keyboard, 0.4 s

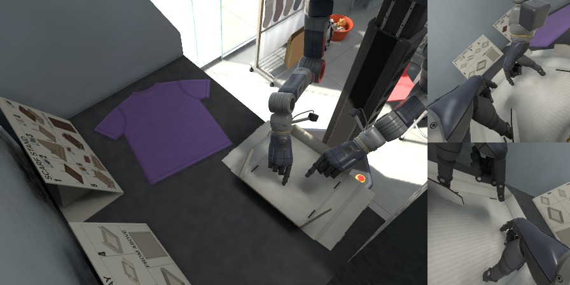R 195 964 566, 0 100 -1, -1 -1 -100, 69, tips 15 -12 122, 15 101 125, 6 44 75, -10 40 66, -21 39 59. L 309 908 520, -30 95 -12, 88 32 36, 71, tips 15 12 123, 15 -104 124, 6 -44 74, -10 -40 66, -21 -39 59. Base. Camera 1738, -3 82 58, 100 4 0

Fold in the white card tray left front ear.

R> x15 L> d2 r2 s6
